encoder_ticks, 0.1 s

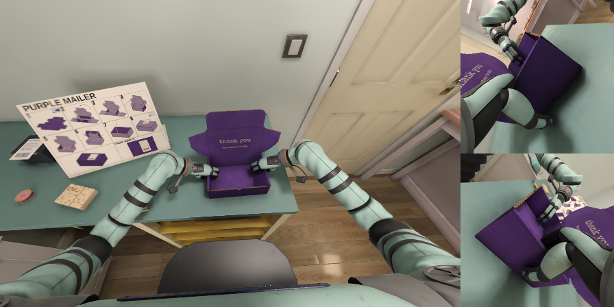R joints 21 39 -23 106 95 -76 -37, 425 -144 40, 23 14 -96, 6 98 16, 31, tips 13 16 104, 18 60 105, 3 59 105. L joints 21 25 -27 104 81 -78 -32, 420 65 18, 23 -15 -96, -7 98 -17, 39, tips 13 -14 105, 18 -65 105, 4 -66 105. Torso joints 309. Base. Head -3 49. Camera 99 -4 581, 61 -3 -79, -5 -100 0
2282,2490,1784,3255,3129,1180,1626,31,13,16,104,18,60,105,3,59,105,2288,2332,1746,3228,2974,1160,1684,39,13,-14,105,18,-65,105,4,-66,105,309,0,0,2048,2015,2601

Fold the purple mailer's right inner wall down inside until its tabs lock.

2328,2498,1731,3242,3097,1131,1661,21,13,23,103,18,56,104,3,54,104,2285,2327,1743,3220,2960,1165,1674,40,13,-13,104,18,-65,105,4,-66,105,308,0,0,2048,2015,2600
